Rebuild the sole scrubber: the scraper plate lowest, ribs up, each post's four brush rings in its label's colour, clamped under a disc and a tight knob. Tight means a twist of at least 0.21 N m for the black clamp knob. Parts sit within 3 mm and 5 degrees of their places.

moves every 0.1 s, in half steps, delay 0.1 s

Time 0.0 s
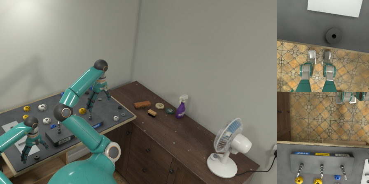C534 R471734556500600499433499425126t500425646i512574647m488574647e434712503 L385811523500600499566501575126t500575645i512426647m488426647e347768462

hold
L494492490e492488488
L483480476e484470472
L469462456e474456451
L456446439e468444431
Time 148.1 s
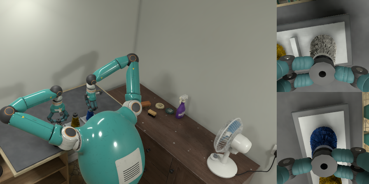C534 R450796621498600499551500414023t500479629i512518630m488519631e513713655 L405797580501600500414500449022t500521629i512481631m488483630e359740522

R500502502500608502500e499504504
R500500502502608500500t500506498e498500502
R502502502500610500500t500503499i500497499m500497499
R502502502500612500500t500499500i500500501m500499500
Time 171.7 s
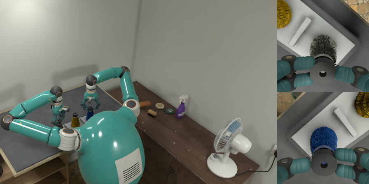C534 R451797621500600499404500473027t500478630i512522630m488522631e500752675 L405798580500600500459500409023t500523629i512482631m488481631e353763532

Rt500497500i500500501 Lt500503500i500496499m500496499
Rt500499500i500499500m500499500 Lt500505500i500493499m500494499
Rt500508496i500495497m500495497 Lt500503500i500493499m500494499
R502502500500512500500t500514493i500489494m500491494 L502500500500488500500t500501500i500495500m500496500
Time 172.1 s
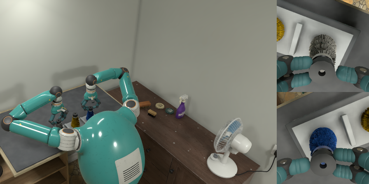C534 R451797621500600500407500462027t500476629i512521631m488519631e500753675 L405798580500600500449500414032t500527629i512477630m488477630e353764532

R500500500500554500500t500515493i500488494m500489494e507480495 L502500500500446500500i500498500e500482490
R500500500502596500500t500511496i500489496m500490496 L500500500500404500500m500500501
R500498500502614500500t500510496i500491496m500491496 L500500498500386498500
R500498500500618500500t500511496i500490496m500490496e514470493 L500500500498384498500i500501500e503474486
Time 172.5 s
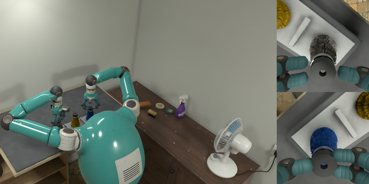C534 R451797621500600500400500500022t500480628i512519630m488518630e501749675 L405798580500600500486500401036t500527629i512474630m488474630e354760531

R500500502500618502500t500512494i500488495m500488494 L500500502498384498500
R500500502500616502500t500514493i500487494m500487494e514470493 L502500500500384500500
R500500502500616500500 L502500500500384500500
R502500502502618500500 L500498502500382500500e505472487
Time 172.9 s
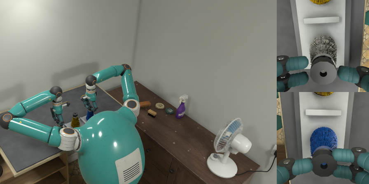C534 R451797621500600499446501584022t500480628i512519630m488518630e504742673 L405798580500600500575500434035t500527629i512475630m488475631e355754528

R502500502502618500500 L500500500498382498500
R502500502502616500500e512472490 L500500500500384498500
R502500502502616500500 L500500502500384500500
R502500502502618500500 L502498500498384500500e504476493
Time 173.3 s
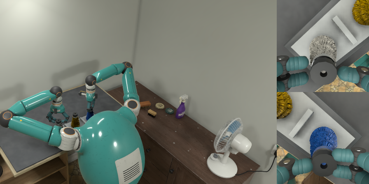C534 R450797621500600499531500595022t500480628i512519630m488518630e506736671 L405798580501600500599499517035t500527629i512475630m488475631e355750525

R503500503500618500500 L502498502498384500500
R503500503502612500500 L500500502500384500500
R503500503502588498500e507478489 L500502500500382500500e505482489
R503500503500566498500 L500500500500382500500
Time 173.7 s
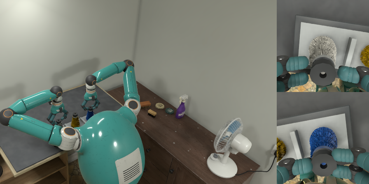C534 R450797621500600500592500540021t500480629i512519630m488518631e508731668 L405798580500600500549500587035t500527629i512475630m488475631e357745524

R503500503500558500500 L500498500498384500500
R503500503500558500500 L502498502500384498500e508480492
R504500501500558498500 L502500500500384500500
R504500501500556498500 L500500500500384500500
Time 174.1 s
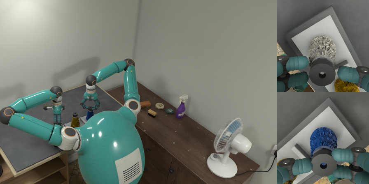C534 R450797621499600500600501497021t500480629i512519630m488518631e509729667 L405798580500600500463500593035t500527629i512475630m488475631e358741522

R504500501500556498500e504484491 L500500500500382500500
R504500501500556498500 L500500500498382498500e506484491
R504500501500556498500 L500500500500384498500
R504500501500556500500 L500498500500384500500t500495501i500504501m500505500
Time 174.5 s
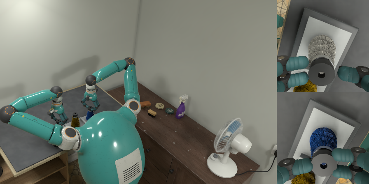C534 R450797621500600500590500456021t500480629i512519630m488518631e509725665 L405798580501600500404501530035t500527629i512475630m488475631e360738521

R504500501500558500500 L502500500498384500500t500488501i500511501m500512500e509478496
R504500501498558498500 L502500500498394500500i500511500
R504500501498556498500 L500500500500438500500t500500499i500501499m500501499
R504500501500552500500 L500500500500480500500t500495495i500504496m500505496
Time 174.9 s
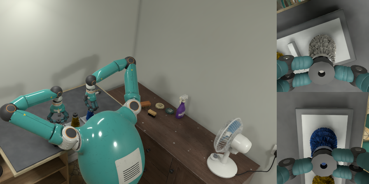C534 R450797621500600500563500423021t500480629i512519630m488518631e510723663 L405798580500600499412500452023t500521631i512481632m488481632e361734520

R504500501500540500500 Lt500489491i500508494m500510493
R504500501498528500500 L500500500t500486491i500511494m500512493
R504500501498522498500e502492492 Lt500486492i500513494m500514493
R502500500500520498500 Lt500486493m500514494
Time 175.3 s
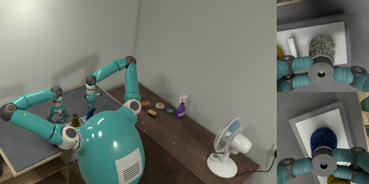C534 R450797621499600500541500409022t500480629i512519630m488518631e510721662 L405798580500600499414500449021t500519628i512481630m488481630e361735520

R502500500500520500500
R504500501498520500500 Li500512495
R504500501498520500500
R502500500500520500500
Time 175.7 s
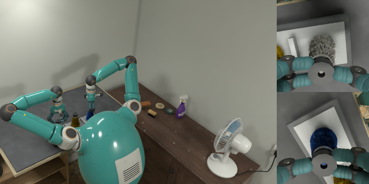C534 R450797621500600500529500404022t500480629i512519630m488518631e510721661 L405798580500600499414500449021t500519628i512481630m488481630e361735520

R502500500500520500500
R502500500498520500500
R502500500498520500500
R504500501500520500500
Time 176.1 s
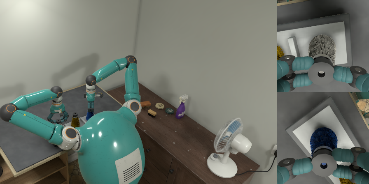C534 R450797621500600500514500401022t500480629i512519630m488518631e511720661 L405798580500600499414500449020t500519628i512481630m488481630e361735520

R502500500500520500500
R502500500498522498500
R504500501498522500500
R504500501500520500500
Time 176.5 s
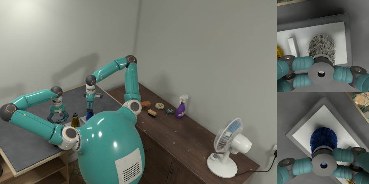C534 R450797621500600500500500400022t500480629i512519630m488518631e511719660 L405798580500600499414500449020t500519628i512481630m488481630e361735520

R500500500500494500500 L500500500
hold
hold
hold
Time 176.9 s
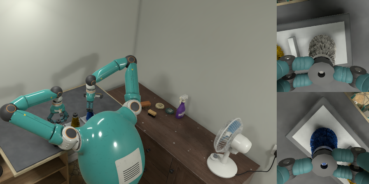C534 R450797621500600500501500400022t500480629i512519630m488518630e511719660 L405798580500600500414500449020t500519628i512482630m488481630e361735520

hold
L500500500500546500500
L500500500500590500500
L500500500500606500500
L500500500500608500500e495512505
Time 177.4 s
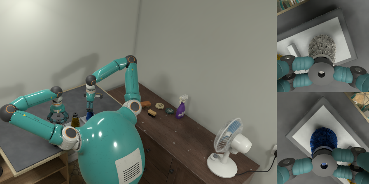C534 R450797621500600500501500400022t500480629i512519630m488518630e511719660 L405798580500600500402500481020t500519628i512482630m488481630e360737521

L500500498500608500500
L500500498500608502500
L500500498500608500500e495510503
L500500498500606500500
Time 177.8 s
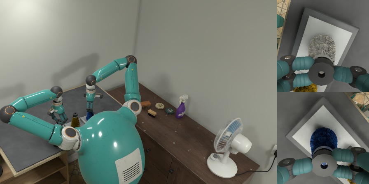C534 R450797621500600500501500400022t500480629i512519630m488518630e511719660 L405798580500600499425501567020t500519628i512482630m488481630e359740522

L498500498502606500500
L498500498502608500500
L498500498500608500500
L498500498500608500500e496510501
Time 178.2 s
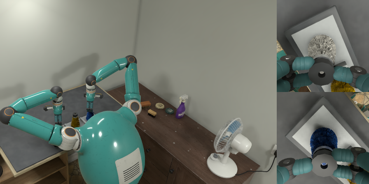C534 R450797621500600500501500400022t500480629i512519630m488518630e511719660 L405798580500600500497500600020t500520629i512482630m488481630e357744524

L498500498502608500500
L497500497502604500500
Rt500515491 L496500499500588500500
L496500499500568500500
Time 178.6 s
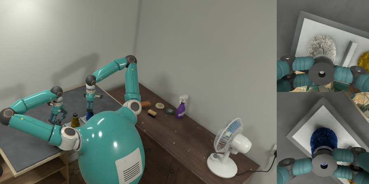C534 R450797621500600500501500400022t500480629i512519630m488518630e511719660 L406798580501600500562500578021t500520629i512482630m488482630e356746524

L496500499502558500500
L496500499502556500500
L496500499500558500500e500504502
L498500500500558500500
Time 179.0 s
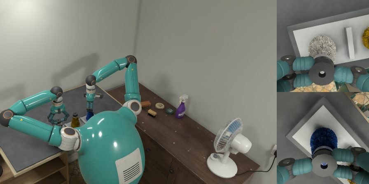C534 R450797621500600500501500400022t500480629i512519630m488518630e511719660 L405798580501600500593500536021t500520629i512482630m488482630e356749526

L498500500500556500500
L496500499500556500500
L498500502500558500500
L498500502500558500500
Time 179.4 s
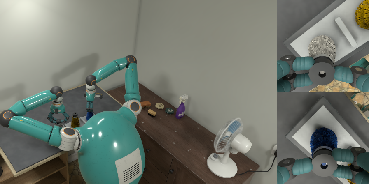C534 R450797621500600500501500400022t500480629i512519630m488518630e511719660 L405798580500600499600500499021t500520629i512482630m488482630e355751526

L498500502502558500500e498506500
L498500502502558500500
L498500502500558500500
L498500502500554500500
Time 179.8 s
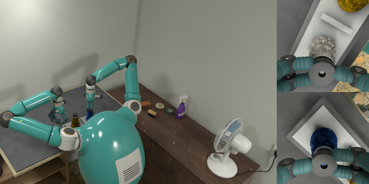C534 R450797621500600500501500400022t500480629i512519630m488518630e511719660 L405798580500600499588499452021t500520629i512482630m488482630e355754528

L498500502500542500500
L498500502500528500500
L498500502500520500500
L498500502502520500500
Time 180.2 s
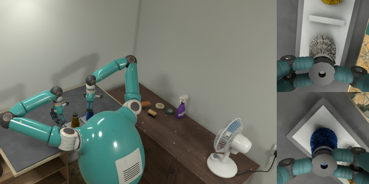C534 R450797621500600500501500400022t500480629i512519630m488518630e511719660 L405798580500600499572499430021t500520629i512482630m488482630e354756528

L498500502502520500500
L498500502500520500500
L498500502500522500500
L498500502500522500500e502496500
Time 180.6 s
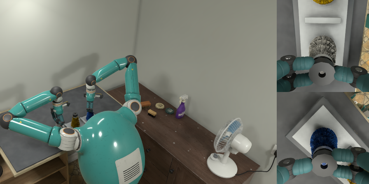C534 R450797621500600500501500400022t500480629i512519630m488518630e511719660 L405798580500600499563499422021t500520629i512482630m488482630e354757529

L498500502500520500500
L498500502500520500500
L498500502500520500500
L498500502500520500500
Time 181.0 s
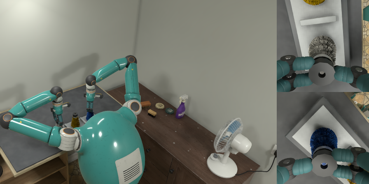C534 R450797621500600500501500400022t500480629i512519630m488518630e511719660 L405798580500600499551499414021t500520629i512482630m488482630e354756529

R500500500500500500500 L500500500500500500500
hold
hold
hold
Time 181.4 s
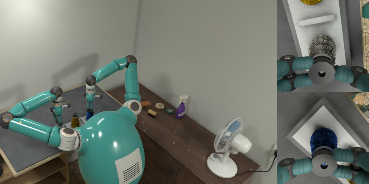C534 R450797621500600500502500400022t500480629i512519630m488518630e511719660 L405798580500600499548499412021t500520629i512482630m488482630e354757529

hold
Rt500514492i500488494m500488494 Lm500511494
Rt500507496i500494497m500494497 Lt500493497i500506498m500506498
R500498500t500499500i500499500m500499500 L500498502t500501500i500501500m500501500
Rt500498500i500501500m500501500 Lt500502500i500499500m500499500
R500496502t500497500i500503500m500503500 L502498500t500502500i500497500m500497500
R500496502t500497500i500504500m500504500 L502496500t500503500i500496500m500496500
R500492500t500499500i500501500m500502500 L500492500t500500499i500499499m500498499
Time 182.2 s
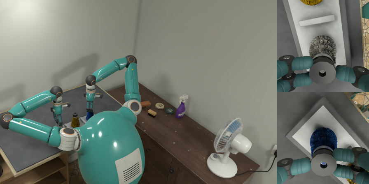C534 R450797621500600500501500400027t500477629i512521631m488521631e511719660 L405798580500600499548499412027t500524630i512479631m488480631e354757529

R502470502t500492500i500509499m500509499 L498470502t500509501i500491500m500490500
R505446507t500488505i500515507m500515507 L493446505t500512505i500486507m500485507
R517442524t500487508e539508511 L476442515t500513507e510460492
R532456548t500491507i500510507m500510507e552526522 L455452529i500490507m500490507e509462486
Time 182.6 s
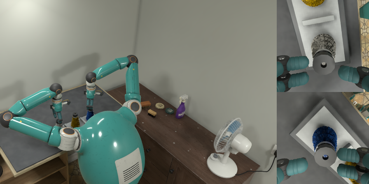C534 R451790622500600500501500400041t500470630i512528632m488528632e514718660 L404791580500600499548499412041t500530631i512472632m488472632e355754530

R550478577e580538526 L426474549t500503503e507476489
R562498598e598544522 L404498563e500498500
R569512606 L396512569e500502510
R567518603 L397520567502500502500e502502519
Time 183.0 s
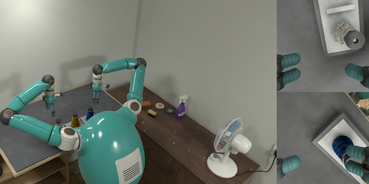C534 R463785641499600500501500400060t500461637i512538639m488538639e536729666 L386786592501600499548498412058t500538637i512462639m488462639e356749529

R557518584 L414518555t500501500
R541514563 L436514539
R521510533 L467510521t500501501
L488504508
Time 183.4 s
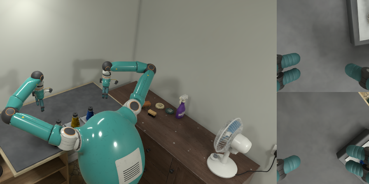C534 R474788656500600499501499400060t500461637i512538639m488538639e547735666 L371789602501600499548499412059t500538637i512462639m488462639e356750532

R500500500
hold
L502500500
hold
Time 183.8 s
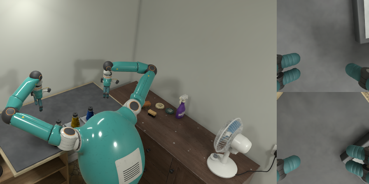C534 R474789658500600500501500400060t500461637i512538639m488538639e548736666 L369789603500600499548499412059t500539638i512462639m488462639e356751533

hold
hold
hold
hold
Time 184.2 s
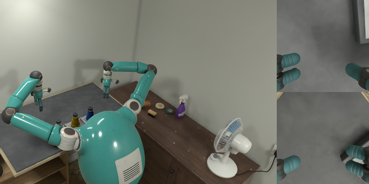C534 R474789658500600500501500400060t500461637i512538639m488538639e548736666 L369789603500600499548499412059t500539638i512462639m488462639e356751533

hold
hold
hold
hold
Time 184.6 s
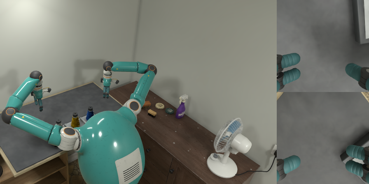C534 R474789658500600500501500400060t500461637i512538639m488538639e548736666 L369789603500600499548499412059t500539638i512462639m488462639e356751533

done
